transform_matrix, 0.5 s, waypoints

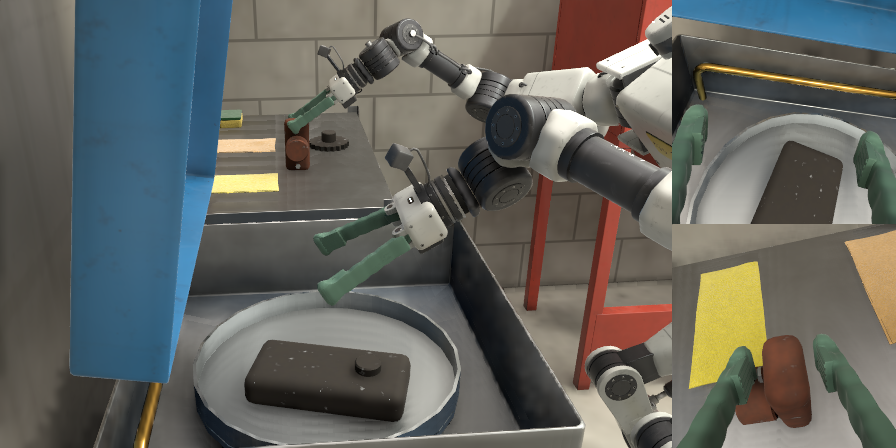R 842 -567 217, 80 -5 -60, -5 -100 0, 51. L 823 245 246, 87 -2 -50, -2 -100 0, 124. Camera 875 1054 671, -7 -91 -41, -100 8 -1
right matrix: 0.595 -0.053 0.802 0.842 -0.027 -0.999 -0.045 -0.567 0.803 0.005 -0.596 0.217; gripper: 0.051
left matrix: 0.501 -0.019 0.865 0.823 -0.010 -1.000 -0.016 0.245 0.866 0.000 -0.501 0.246; gripper: 0.124

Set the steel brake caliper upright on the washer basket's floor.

right matrix: 0.607 -0.044 0.793 0.815 0.041 -0.995 -0.086 -0.564 0.794 0.085 -0.602 0.239; gripper: 0.080
left matrix: 0.500 -0.019 0.866 0.823 -0.010 -1.000 -0.016 0.245 0.866 0.000 -0.501 0.246
